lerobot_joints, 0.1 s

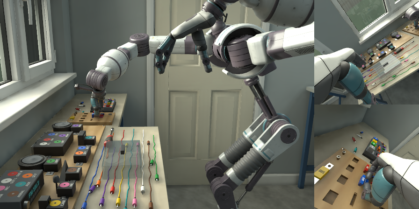R joints 122 17 -110 85 77 -104 156, 768 -56 19, 1 0 -100, 5 -100 0, 3, tips 24 40 134, 27 74 136, 8 54 93. L joints 102 131 -53 128 112 -63 3, 362 582 369, 0 0 -100, -100 0 0, 119, tips 22 14 152, 30 -130 154, 6 -130 154. Torso joints 387. Base. Camera 445 1503 487, 0 -97 -25, -100 0 0
{"right_j1.pos": 122.1, "right_j2.pos": 16.5, "right_j3.pos": -110.1, "right_j4.pos": 85.4, "right_j5.pos": 77.5, "right_j6.pos": -104.0, "right_j7.pos": 156.4, "right_grip.pos": 3, "right_thumb_x.pos": 24.3, "right_thumb_y.pos": 40.5, "right_thumb_z.pos": 133.9, "right_index_x.pos": 27.0, "right_index_y.pos": 74.0, "right_index_z.pos": 136.2, "right_middle_x.pos": 8.2, "right_middle_y.pos": 54.5, "right_middle_z.pos": 93.2, "left_j1.pos": 101.9, "left_j2.pos": 130.9, "left_j3.pos": -53.0, "left_j4.pos": 127.6, "left_j5.pos": 112.2, "left_j6.pos": -62.8, "left_j7.pos": 2.8, "left_grip.pos": 100, "left_thumb_x.pos": 21.5, "left_thumb_y.pos": 13.6, "left_thumb_z.pos": 151.9, "left_index_x.pos": 29.9, "left_index_y.pos": -129.7, "left_index_z.pos": 153.6, "left_middle_x.pos": 5.8, "left_middle_y.pos": -130.2, "left_middle_z.pos": 154.5, "t1.pos": 387.3, "forward.pos": 0.0, "left.pos": 0.0, "turn_left.pos": 0.0}

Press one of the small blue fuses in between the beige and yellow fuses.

{"right_j1.pos": 122.1, "right_j2.pos": 16.5, "right_j3.pos": -110.1, "right_j4.pos": 85.4, "right_j5.pos": 77.5, "right_j6.pos": -104.0, "right_j7.pos": 156.3, "right_grip.pos": 1, "right_thumb_x.pos": 24.3, "right_thumb_y.pos": 41.5, "right_thumb_z.pos": 131.9, "right_index_x.pos": 27.0, "right_index_y.pos": 71.0, "right_index_z.pos": 134.3, "right_middle_x.pos": 8.2, "right_middle_y.pos": 54.5, "right_middle_z.pos": 90.3, "left_j1.pos": 101.9, "left_j2.pos": 130.9, "left_j3.pos": -53.0, "left_j4.pos": 127.6, "left_j5.pos": 112.2, "left_j6.pos": -62.8, "left_j7.pos": 2.8, "left_grip.pos": 100, "left_thumb_x.pos": 21.5, "left_thumb_y.pos": 13.6, "left_thumb_z.pos": 151.9, "left_index_x.pos": 29.9, "left_index_y.pos": -129.7, "left_index_z.pos": 153.6, "left_middle_x.pos": 5.8, "left_middle_y.pos": -130.2, "left_middle_z.pos": 154.5, "t1.pos": 387.3, "forward.pos": 0.0, "left.pos": -0.1, "turn_left.pos": 0.0}
